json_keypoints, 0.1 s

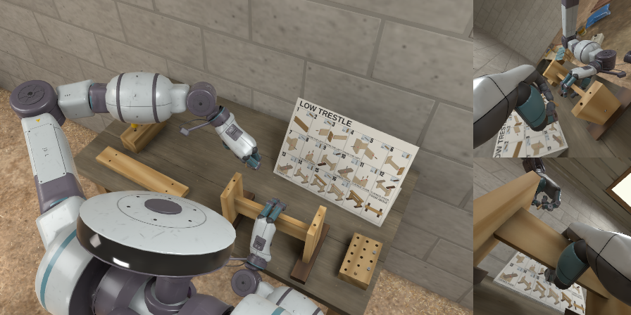R 584 -1 101, 98 0 -18, 18 0 98, 24, tips 22 29 149, 30 81 151, 6 66 150. L 597 109 254, 25 -15 -96, 24 97 -9, 0, tips 24 -46 133, 27 -70 135, 9 -55 81. Base. Camera -73 -300 1222, 53 36 -77, 51 -86 -4
{"right": {"points": [466.2, -1.2, 122.4, 580.4, -1.1, 79.7, 588.2, -1.1, 122.8], "thumb": [21.7, 28.9, 149.5], "index": [30.1, 80.5, 151.0], "middle": [5.8, 65.7, 150.3]}, "left": {"points": [567.1, 126.9, 368.6, 599.4, 118.3, 252.9, 594.7, 99.0, 254.7], "thumb": [24.3, -45.6, 133.1], "index": [27.2, -69.5, 135.4], "middle": [8.5, -54.6, 81.3]}, "base": [0.0, 0.0, 0.000]}

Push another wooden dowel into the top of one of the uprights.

{"right": {"points": [466.3, -1.0, 122.7, 581.8, -1.3, 87.3, 586.9, -1.0, 115.6], "thumb": [25.1, 71.9, 134.4], "index": [29.8, 66.2, 147.9], "middle": [6.8, 58.2, 147.7]}, "left": {"points": [564.0, 140.0, 355.1, 594.7, 132.1, 238.9, 589.2, 112.3, 240.6], "thumb": [25.1, -48.3, 132.1], "index": [27.5, -66.9, 134.3], "middle": [8.5, -54.6, 81.2]}}
